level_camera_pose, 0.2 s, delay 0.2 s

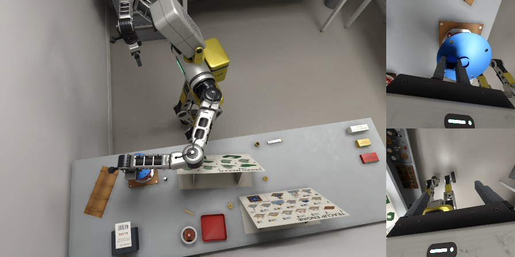R -292 999 808, 0 100 0, -40 0 92, 110. L -270 1155 212, 1 100 0, 0 0 100, 24. Base. Camera 1329, 1 93 36, 100 -2 0
R427750452500600500460500592110 L432789303501600500500500600024 B500500500

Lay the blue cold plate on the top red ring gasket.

L433805303500600500486500599000
